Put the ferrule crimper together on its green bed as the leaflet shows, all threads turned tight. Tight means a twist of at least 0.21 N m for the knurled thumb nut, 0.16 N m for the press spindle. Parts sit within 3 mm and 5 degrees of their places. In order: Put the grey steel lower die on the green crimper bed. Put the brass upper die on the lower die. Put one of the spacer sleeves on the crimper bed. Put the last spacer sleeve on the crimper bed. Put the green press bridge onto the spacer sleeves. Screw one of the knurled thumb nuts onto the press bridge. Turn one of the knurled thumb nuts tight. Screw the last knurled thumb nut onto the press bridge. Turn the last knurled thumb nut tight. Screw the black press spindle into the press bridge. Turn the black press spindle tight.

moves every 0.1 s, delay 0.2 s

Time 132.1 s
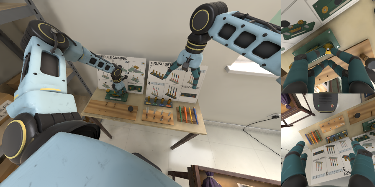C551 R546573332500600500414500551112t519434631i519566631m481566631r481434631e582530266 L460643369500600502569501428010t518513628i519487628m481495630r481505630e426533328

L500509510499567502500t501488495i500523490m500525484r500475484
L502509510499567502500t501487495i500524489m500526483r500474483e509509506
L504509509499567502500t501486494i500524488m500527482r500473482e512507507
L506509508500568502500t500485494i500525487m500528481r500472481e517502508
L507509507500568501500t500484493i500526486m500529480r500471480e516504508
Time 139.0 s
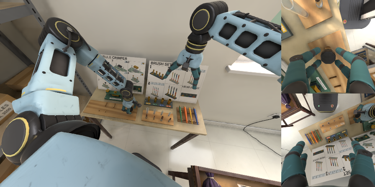C552 R545573331500600500414500551112t519434631i519566631m481566631r481434631e582529264 L481649335500600500447500415036t519526631i519474631m481474631r481526631e437532330

Lt500496500i500504500m500505500r500495500
Lt500496500i500504500m500505500r500495500
Lt500495500i500504500
Lt500501500i500504500m500500501r500495500
Lt500499500i500501500m500502500r500499500
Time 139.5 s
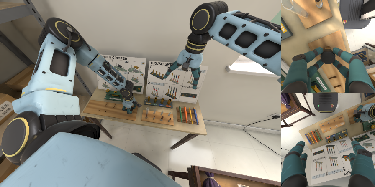C552 R545573331500600500414500551112t519434631i519566631m481566631r481434631e582529264 L481649335500600500447500415022t519518631i519480631m481481631r481519631e437532330

Lt500496498i500506498m500507497r500494498
Lt500492497i500510496m500513495r500490496
Lt500494498i500508497m500510496r500491497
Lm500508497
hold
hold
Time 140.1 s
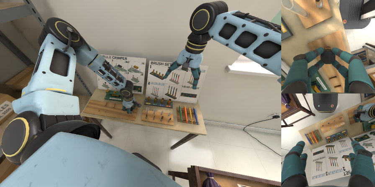C552 R545573331500600500414500551112t519434631i519566631m481566631r481434631e582529264 L481649335500600500447500415018t519517630i519482630m481483630r481517631e437532330

L500494498
L500488498
L500476498
L500462499
L497456502500493500500
L492459508500483500500t500494498i500509497m500509497r500491496
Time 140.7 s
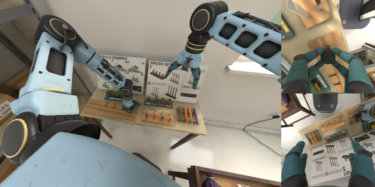C552 R545573331500600500414500551112t519434631i519566631m481566631r481434631e582529264 L481645335500600500447500415018t519517630i519482630m481483630r481517631e435530329

L484470517500466500500i500510497m500511497r500489496
L476483527500449501500t500493497i500511496m500512496r500488495e478495488
L469492535500435501500t500493498e481500491
L465497539500427501500e484502493
L463498541500424500500e486503494
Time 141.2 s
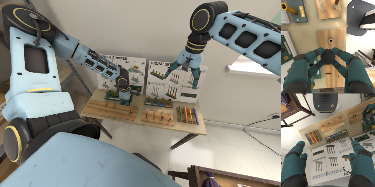C552 R546573331500600500414500551112t519434631i519566631m481566631r481434631e582529265 L476633341500600500480500402017t519516630i519482630m481483631r481516630e425525323

L463498541501422500500e489503495
L462498541501422501500e492504497
L462498542501422501500e497504500
L462499541501423501500
L463499541501424501500
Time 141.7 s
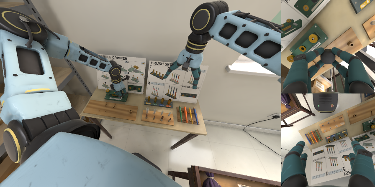C552 R546573331500600500414500551112t519434631i519566631m481566631r481434631e582529264 L462633356501600500573499431017t519516630i519482630m481483631r481516630e419526320

L467499536501433501500
L475498528501446501500
L483499518501464501500
L491498509501480501500
hold
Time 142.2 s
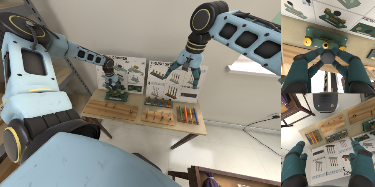C552 R546573331500600500414500551112t519434631i519566631m481566631r481434631e582529264 L449633371500600500599500514017t519516630i519482630m481483631r481516630e419528320

L499499500
hold
L500499499
hold
L500500499500497500500
L500502498500492500500
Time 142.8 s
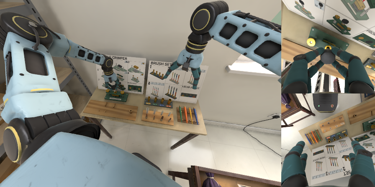C552 R546573331500600500414500551112t519434631i519566631m481566631r481434631e582529264 L448633373500600500597500526017t519516630i519482630m481483631r481516630e419528321

L500506498500482500500
L500509498500470500500
L500510499501465500500e514500507
L500509499501468500500e513500507
L501506499501483500500e509501505
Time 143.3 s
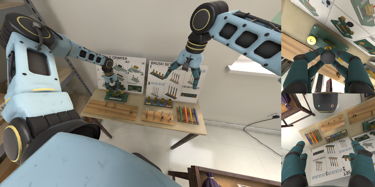C552 R546573331500600500414500551112t519434631i519566631m481566631r481434631e582529264 L448635373500600500590500545017t519516630i519482630m481483631r481516630e421528322

L501503498500503500500e502504503
L500501498500527500500e495507500
L500499499500549500500
L500499499500565500500t499495498i501512496m501512496r501489496
L500499499500574500500
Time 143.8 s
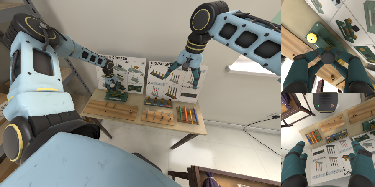C552 R546573331500600500414500551112t519434631i519566631m481566631r481434631e582529264 L448637373500600500587500550016t519515630i519483630m481483631r481516630e423528323

L500499499500577500500
L500499499500578500500e488513497
L500499499500579500500i501511496m501512496r501488496
L500499499500579500500
L500499499500579500500
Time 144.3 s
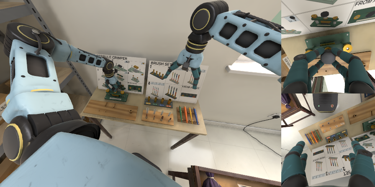C552 R546573331500600500414500550112t519434631i519566631m481566631r481434631e582529264 L448637373500600500591501458016t519516630i519483630m481483631r481517630e417533322

L500499499500579500500
L500499499500578500500t499494498i501510496m501511495r501488495
L500499499500578500500i501510496m501511495r501488495
L500499499500578500500i501510497m501511496r501488496
L500499499500579500500i501510497m501511496r501488496
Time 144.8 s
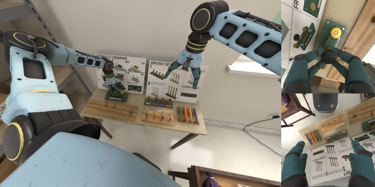C552 R546573331500600500414500551112t519434631i519566631m481566631r481434631e582529264 L448637373500600500509500400016t519516630i519483630m481484631r481517631e413537320

L500499499500579500500i501510496m501511496r501487495
L500499498500579500500i501510496m501511496r501487495
L500499499500579500500i501510496m501511496r501487495
L500499499500579500500i501510496m501511496r501488495
L501499499500579500500i501510496m501511496r501488496
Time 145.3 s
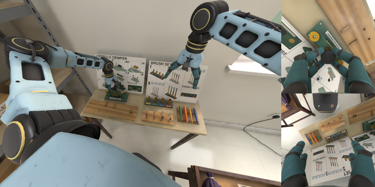C552 R546573331500600500414500551112t519434631i519566631m481566631r481434631e582529264 L448637373500600500419500441016t519516630i519483630m481484630r481517630e411540319

L501499498500578500500i501510496m501511496r501488496e505496503
L501499498500578500500i501510496m501511496r501488496
L500499498500578500500i501510496m501511496r501488495
L500499498501579500500i501510496m501511496r501488496
L500499498501579500500i501510496m501511496r501488495
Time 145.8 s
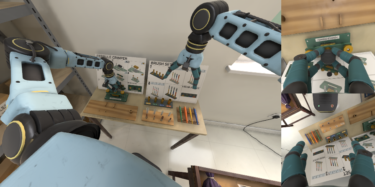C552 R546573331500600500414500551112t519434631i519566631m481566631r481434631e582529264 L448638372500600500408500540016t519516630i519483630m481484631r481517630e411541319

L501499498501579500500i501510496m501511496r501488496e504498503
L501499498500578500500i501510497m501511496r501488496
L501499498500573500500i501510497m501511496r501488496
L501499498500565500500i501510497m501511496r501488496
L500499498500549500500i501510496m501511495r501488495
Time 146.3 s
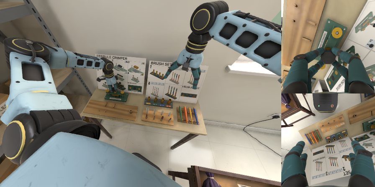C552 R546573331500600500414500551112t519434631i519566631m481566631r481434631e582529264 L448638372500600500487500599016t519516630i519483630m481484631r481517630e411541319

L500499498500531500500i501510496m501511496r501488495
Li501510496m501511496r501488495
Li501510496m501511496r501488496
Li501510496m501511496r501488496
Li501510496m501511496r501488496
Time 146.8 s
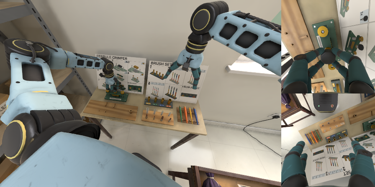C552 R546573331500600500414500551112t519434631i519566631m481566631r481434631e582529264 L448638372500600500539500592016t519516630i519483630m481483630r481517630e410542319

Li502510497m502511496r501488496
L501499498500499500500t500497499i501505498m501506498r501494498
L501499498500498500500t500499500i500499500m500499500r500500499
L501499498500490500500t500502500i500498500m500498500r500502500
L500499498500478500500t500504500i500496500m500496500r500504500
L500499498500460500500t500505500i500496500m500496500r500505500
L500499498500442500500
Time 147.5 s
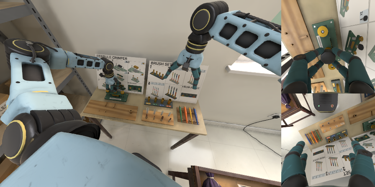C552 R546573331500600500414500551112t519434631i519566631m481566631r481434631e582529264 L448638372500600500538500593019t519517630i519482630m481482631r481518630e411542319

L500499499500429500500
L500499499500422500500t500501500m500498500
L500499499500419501500t500502500i500499500r500501500
L500499498500418501500i500499500e509490504
L500499498500418501500t500502501i500498501r500501501
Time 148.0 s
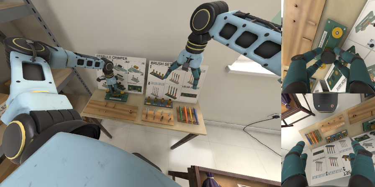C552 R546573331500600500414500551112t519434631i519566631m481566631r481434631e582529264 L448638372500600500468500595028t519522630i519478630m481478631r481522630e411541319

L501498499500418500500
L500498498500418500500m500499500
L500498499500417500500
L500499498500417500500e512490505
L500499498500417500500
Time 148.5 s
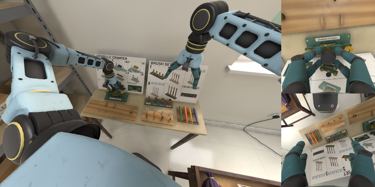C552 R546573331500600500414500551112t519434631i519566631m481566631r481434631e582529264 L448638372500600500401500516032t519524631i519476631m481477631r481524631e414537321

L500499498500418500500
L500498499500418500500
L500499499500418500500e518487506
L500499498500418500500
L500499498500418501500
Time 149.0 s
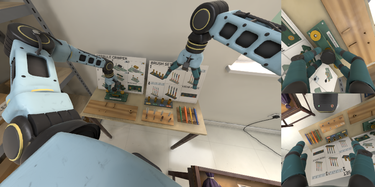C552 R546573331500600500414500551112t519434631i519566631m481566631r481434631e582529264 L448638372500600500440500420032t519524631i519476631m481476631r481524631e417533322

L501498498500417501500
L501498499500417501500
L500498499501417500500e515492504
L500499499501418500500e510496503
L500499498501418500500e504499501
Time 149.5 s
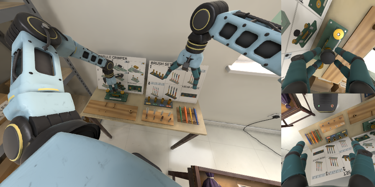C552 R546573331500600500414500551112t519434631i519566631m481566631r481434631e582529264 L448638372500600500543500410032t519524631i519476631m481476631r481524631e424528324

L500499498500418500500e501502501
L500499498500418500500e502501501
L500499498500423500500e503501502
L501499499500433500500
L501499498500450500500
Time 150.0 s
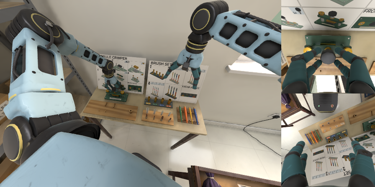C552 R546573331500600500414500551112t519434631i519566631m481566631r481434631e582529264 L448638372500600500600500496032t519524631i519476631m481476631r481524631e426526324

L500499499500469501500
hold
hold
hold
hold
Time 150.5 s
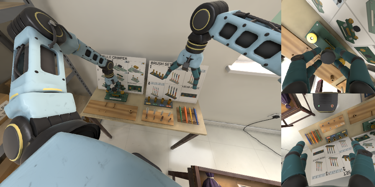C552 R546573331500600500414500551112t519434631i519566631m481566631r481434631e582529264 L448638372500600500582500557032t519524631i519476631m481476631r481524631e429525325

hold
L501499498500502500500t500494500i500506500m500504500r500494500
L501499498500504500500
L501499498500513500500m500504500
L500499498500525500500t500494500i500506500m500504501r500494500
L500499498500544499500t499499500i500501500m500504501r500494500
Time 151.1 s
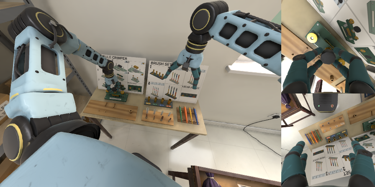C552 R546573331500600500414500551112t519434631i519566631m481566631r481434631e582529264 L448638372500600500583500556023t519519631i519480631m481479631r481519631e429525325

L500499498500559499500m500505500r500499499
L500499498500570500500t499497499i500505499m500503499r500496499
L500499498501575500500t500493498i500510497m500507497r500492497e482515497
L500499498501577500500t500490497i500515495m500511496r500486495
L500499498500578500500t500489496i500515494m500513495r500485494
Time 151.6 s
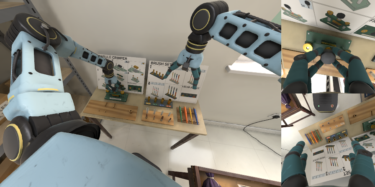C552 R546573331500600500414500551112t519434631i519566631m481566631r481434631e582529264 L448638372500600500600500496020t519518631i519481632m481482632r481518632e423528323

L500499499500578500500i500515494e487513497
L500499499500579500500r500487495
L500499499500579500500t500492497
L500499499500578500500
L500499499500578500500
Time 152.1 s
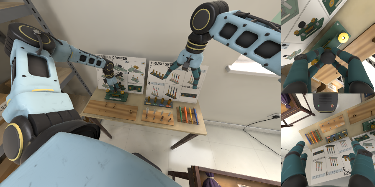C552 R546573331500600500414500551112t519434631i519566631m481566631r481434631e582529264 L448638372500600500548500412017t519515631i519482631m481483631r481516631e417533322

L501499499500578500500
L501499499500578500500
L501498499500578500500
L501499498500578500500
L501499498500579500500
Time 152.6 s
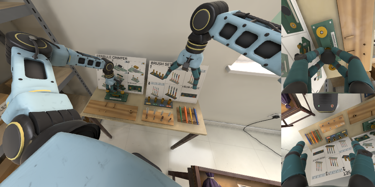C552 R546573331500600500414500551112t519434631i519566631m481566631r481434631e582529264 L448639372500600500449500414017t520515631i519482631m481483631r481516631e413538320

L501499498500579500500
L501499498500579500500
L501499498500578500500
L501498498500578500500
L501499498500578500500e503499502
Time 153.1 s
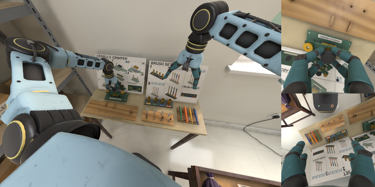C552 R546573331500600500414500551112t519434631i519566631m481566631r481434631e582529264 L448639372500600500400500500017t520516631i519482631m481483631r481516631e411541319

L501499498500578500500
L501499498500578500500
L500499498500579500500
L500499498500579500500
L500499498500577500500
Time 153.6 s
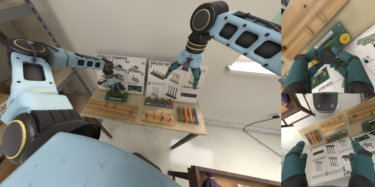C552 R546573331500600500414500551112t519434631i519566631m481566631r481434631e582529264 L448639372500600500448500585017t520516631i519482631m481484631r481516631e411541319

L500498498501569500500
L500498498501558500500
L500498498501539500500
L500498498500522500500
Lt499493498i500512496m500509497r500489496
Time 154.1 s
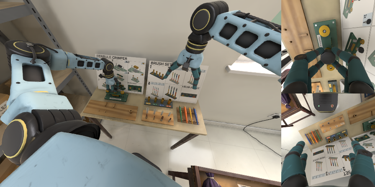C552 R546573331500600500414500551112t519434631i519566631m481566631r481434631e582529264 L448639372500600500537500593017t520515631i519482631m481484631r481516631e410543319

Lt499494498i500510497m500507498r500491497
Li500511496
hold
Lt499495499i500508497m500506498r500493498
L500498498500499500500t500498499i500503499m500502499r500498499
L500499498500496500500t500501500i500499500m500499500r500501500
L500499498500484500500t500503500i500497500m500497500r500503500
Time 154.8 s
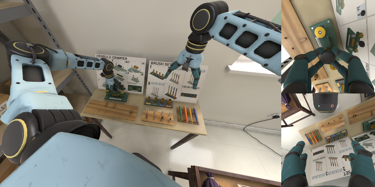C552 R546573331500600500414500551112t519434631i519566631m481566631r481434631e582529264 L448639372500600500549500587018t519516631i519482631m481483631r481516631e410543319

L500499498500469500500t500505500i500495500m500495500r500505500
L500499498500450501500t499507500i500493500m500493500r500507500
L500499499500434501500t499506500i500496500m500495500
L500499499500424501500t499503500r500503500
L500498499501419500500
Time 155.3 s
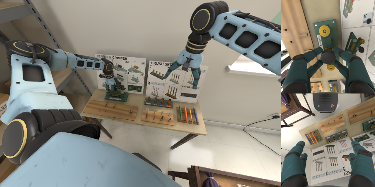C552 R546573331500600500414500551112t519434631i519566631m481566631r481434631e582529264 L448639372500600500525500597028t519521631i519477631m481478631r481521631e410543319

L501498498501417500500e507493504
L501498498500416500500i500501500
L500499498500416500500m500501500
L500499499500416500500
L500499499500416500500
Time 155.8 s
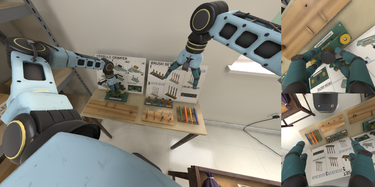C552 R546573331500600500414500551112t519434631i519566631m481566631r481434631e582529264 L448639372500600500429500571033t519524631i519475632m481475631r481524631e412540320

L500499498500416500500e509491504
L500498498500416500500
L500499498500416500500
L500499498500416500500
L500499499500416500500e514488505
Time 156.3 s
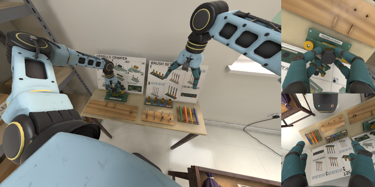C552 R546573331500600500414500551112t519434631i519566631m481566631r481434631e582529264 L448639372500600500402500479032t519524631i519476632m481476631r481524631e414537321

L500499499500416500500
L500498499500417500500
L500498498500417500500
L500498498500416501500e519486505
L500499498500416501500
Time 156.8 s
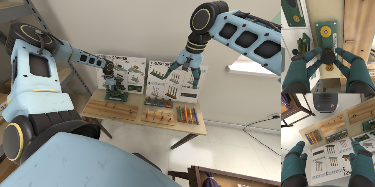C552 R546573331500600500414500551112t519434631i519566631m481566631r481434631e582529264 L448639372500600500486500401032t519524631i519476632m481476631r481524631e419533322

L500499498500416501500
L500499499501416500500
L500499499501416500500e512494503
L500498499501416500500e507498502
L500499498500418500500e505499502
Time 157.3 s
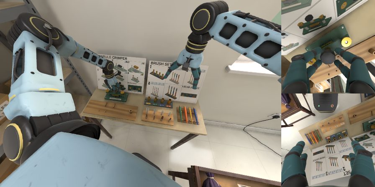C552 R546573331500600500414500551112t519434631i519566631m481566631r481434631e582529264 L448639372500600500582500443032t519524631i519476632m481476631r481524631e425528324

L501499498500427500500
L501499498500440500500
L501499499500460501500
hold
hold
